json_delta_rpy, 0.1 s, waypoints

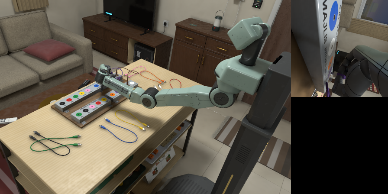R 890 -48 74, -2 -91 -41, 100 -5 6, 0, tips 24 41 129, 25 66 131, 8 54 76, -14 52 67. Base. Camera -179 964 931, 49 -65 -58, -76 -64 9

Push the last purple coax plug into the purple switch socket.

{"arm": {"position": {"x": -0.3, "y": 0.4, "z": -3.7}, "thumb": {"thumb_x": 0.9, "thumb_y": 5.1, "thumb_z": -2.3}, "index": {"index_x": 0.6, "index_y": -5.2, "index_z": -2.9}, "middle": {"middle_x": 0.0, "middle_y": 0.0, "middle_z": 0.1}, "ring": {"ring_x": 0.0, "ring_y": 0.0, "ring_z": -0.1}}, "base": {"forward": -0.3, "left": 0.0, "turn_left": 0.0}}
